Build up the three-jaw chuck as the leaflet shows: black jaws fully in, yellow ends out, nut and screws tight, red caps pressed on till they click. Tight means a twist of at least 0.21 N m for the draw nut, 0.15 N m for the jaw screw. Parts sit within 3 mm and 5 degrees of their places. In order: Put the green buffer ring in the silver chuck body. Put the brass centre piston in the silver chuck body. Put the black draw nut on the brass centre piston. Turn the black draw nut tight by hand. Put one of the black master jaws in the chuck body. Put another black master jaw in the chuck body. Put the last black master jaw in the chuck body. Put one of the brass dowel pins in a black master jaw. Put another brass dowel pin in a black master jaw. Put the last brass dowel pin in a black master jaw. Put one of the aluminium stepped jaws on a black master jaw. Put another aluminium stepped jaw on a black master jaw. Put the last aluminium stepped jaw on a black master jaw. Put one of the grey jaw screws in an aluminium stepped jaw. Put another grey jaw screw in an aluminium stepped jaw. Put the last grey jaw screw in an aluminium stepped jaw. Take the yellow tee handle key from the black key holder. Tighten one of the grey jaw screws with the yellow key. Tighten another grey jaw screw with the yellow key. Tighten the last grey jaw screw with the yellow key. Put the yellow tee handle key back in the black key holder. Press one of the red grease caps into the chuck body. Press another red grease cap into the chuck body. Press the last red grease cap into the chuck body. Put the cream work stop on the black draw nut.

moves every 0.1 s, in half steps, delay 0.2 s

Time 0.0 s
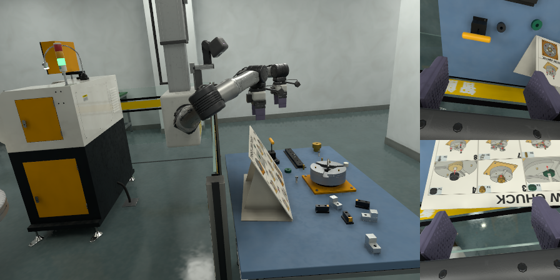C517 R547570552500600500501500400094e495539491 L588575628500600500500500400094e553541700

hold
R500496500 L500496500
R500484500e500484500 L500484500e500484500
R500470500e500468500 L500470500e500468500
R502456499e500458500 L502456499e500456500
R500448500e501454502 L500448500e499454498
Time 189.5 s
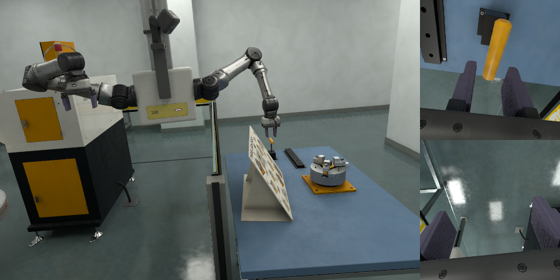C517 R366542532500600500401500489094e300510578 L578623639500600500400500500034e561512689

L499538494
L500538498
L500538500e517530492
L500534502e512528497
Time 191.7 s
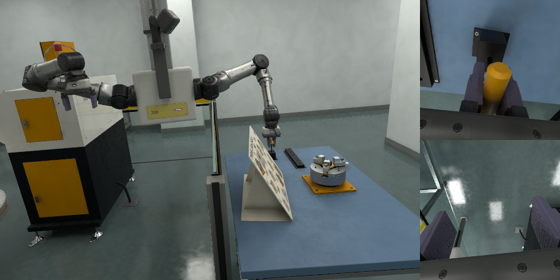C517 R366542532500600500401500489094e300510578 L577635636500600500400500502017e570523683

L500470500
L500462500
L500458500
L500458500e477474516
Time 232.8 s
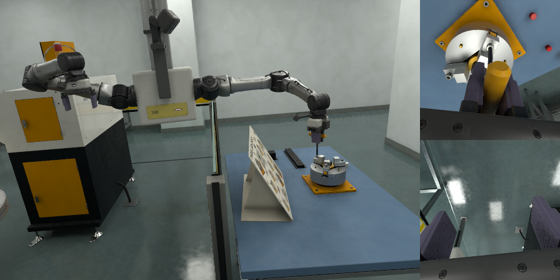C517 R366542532500600500401500489094e300510578 L615607558500600499583500556017e589543634

L500488500500508500500
L500488500500476500500
L500494500500448500500
L500500500500418500500
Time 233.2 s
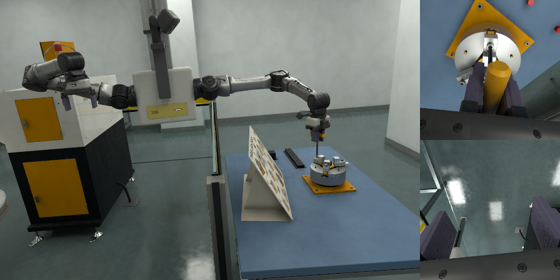C517 R366542532500600500401500489094e300510578 L615605558500600500588500548017e589543635

L502500500500394500500
L502500500500382500500
L500500500500378500500
L500500500500378500500
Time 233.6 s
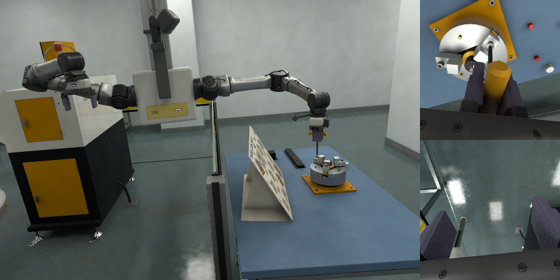C517 R366542532500600500401500489094e300510578 L615605558500600500545500589017e589543634

L500500500500380500500
L500500500500380502500
L500500500500378502500
L500500502500378500500
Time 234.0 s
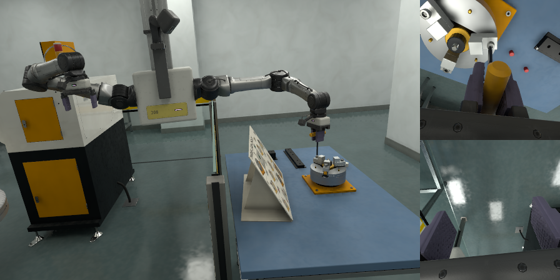C517 R366542532500600500401500489094e300510578 L615605558501600500459500591017e589543634

L500500502500380500500
L500500502500380500500
L500500500500378500500
L500498500500378500500
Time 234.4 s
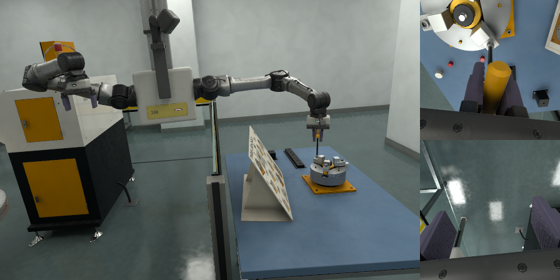C517 R366542532500600500401500489094e300510578 L615605559500600500403500526017e589543634

L500498500500378500500
L500500500500378500500
L500500500500380500500
L500500500500380502500
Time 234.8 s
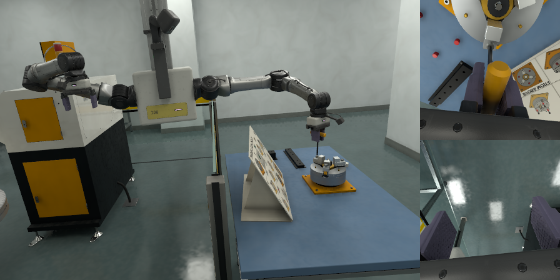C517 R366542532500600500401500489094e300510578 L615605559500600500420500440017e589542634

L500500500500378500500
L500500500500378500500
L498500500500378500500
L500498500500380500500
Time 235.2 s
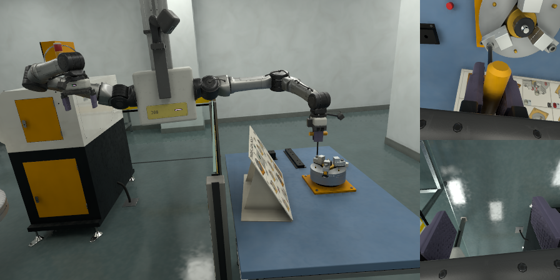C517 R366542532500600500401500489094e300510578 L615605559500600500496500400017e589543634

L500498498500384500500
L500500500500402500500
L500502500500430500500
L500504500500462500500
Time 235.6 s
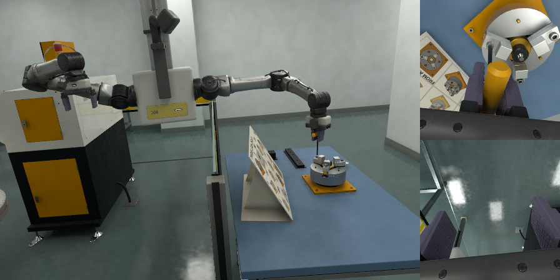C517 R366542532500600500401500489094e300510578 L615605559499600500578500437017e589542634

L500506500
L500506500
L500506500500500500500
hold
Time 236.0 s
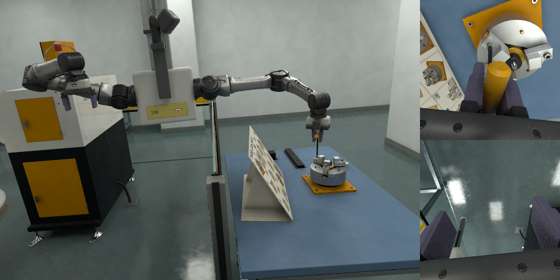C517 R366542532500600500401500489094e300510578 L615606559499600500587500451017e589542634

L500502500
hold
hold
L500500500500524498500
L500500500500552498500
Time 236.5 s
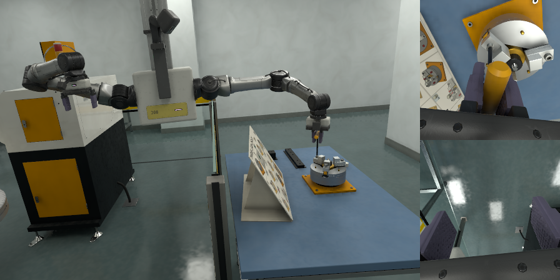C517 R366542532500600500401500489094e300510578 L615607559499600500587500451017e589543634

L500500500500584500500
L500500500500608500500
L500500500500618500500
L500500500500620500500
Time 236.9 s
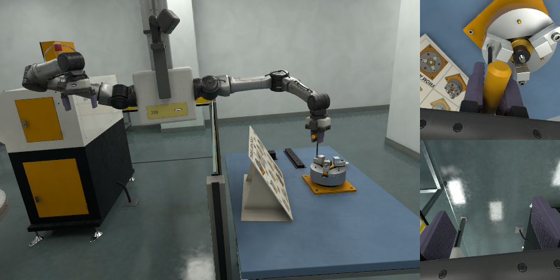C517 R366542532500600500401500489094e300510578 L615607559500600500557500418017e589543634

L502500500500622500500
L502500500500622500500
L502500500500620500500
L500500500500620500500
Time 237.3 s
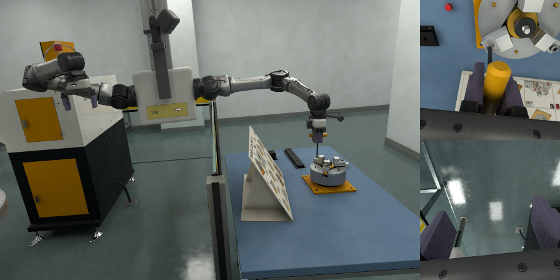C517 R366542532500600500401500489094e300510578 L615607559500600500461500408017e589543634

L500500498500622500500
L500500498500622500500
L500500498500622500500
L500500498498620500500
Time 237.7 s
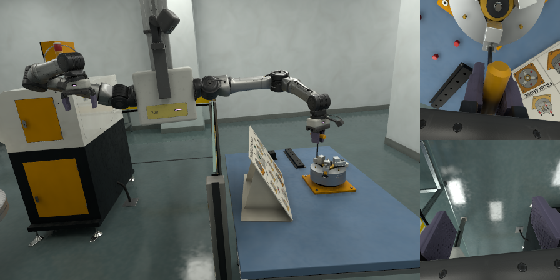C517 R366542532500600500401500489094e300510578 L615607559500600501408500462017e589543634

L500500498498620500500
L500500498500622500500
L500500498500622500500
L500500498500622500500
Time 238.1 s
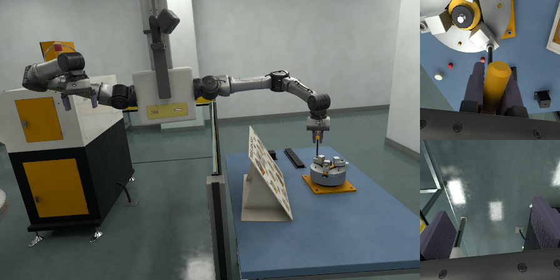C517 R366542532500600500401500488094e300510578 L615607559500600500412500547017e589543634

L500500500498620500500
L500500498498622500500
L500500498500622500500
L498500499500622500500
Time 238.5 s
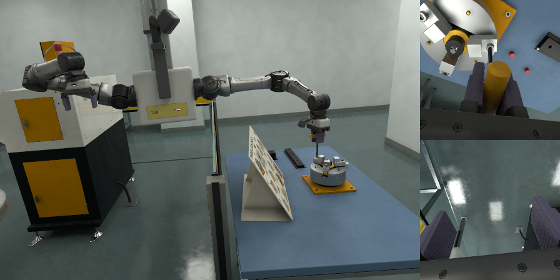C517 R366542532500600500401500489094e300510578 L615607558500600500481500598017e589543634

L498500500498620500500
L500500500498618500500
L500500500500596500500
L500498500500570500500
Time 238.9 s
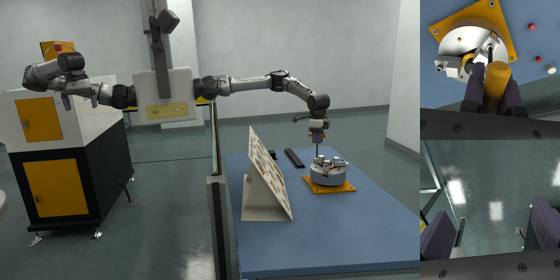C517 R366542532500600500401500489094e300510578 L615607558500600500564500576017e589543634

L500494500500538500500
L500488500500510500500
L500488500500478500500
L500494500498448500500
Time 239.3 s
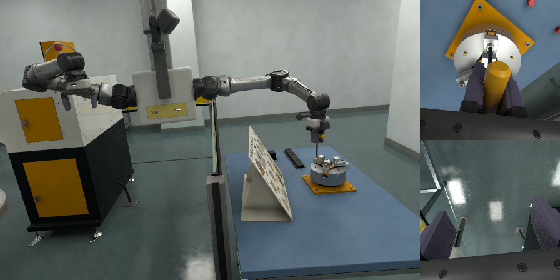C517 R366542532500600500401500489094e300510578 L615607558500600500591500542017e589542634

L500500500500416500500
L502500500500394500500
L502500500500382500500
L502500500500378500500
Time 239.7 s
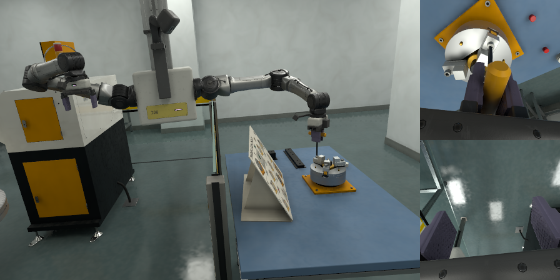C517 R366542532500600500401500489094e300510578 L615605558500600500563500578017e589542634

L500500500500380502500
L500500500500380502500
L500500500500378500500
L500500500500378500500
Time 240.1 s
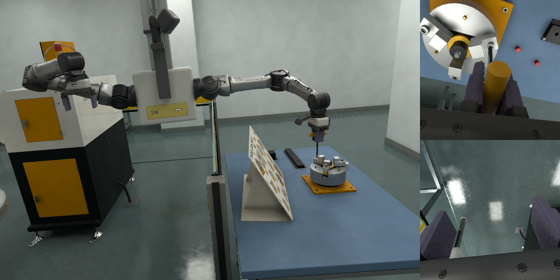C517 R366542532500600500401500489094e300510578 L615605558500600500469500595017e589542634

L500498500500380500500
L500498502500380500500
L500500502500378500500
L500500500500378502500
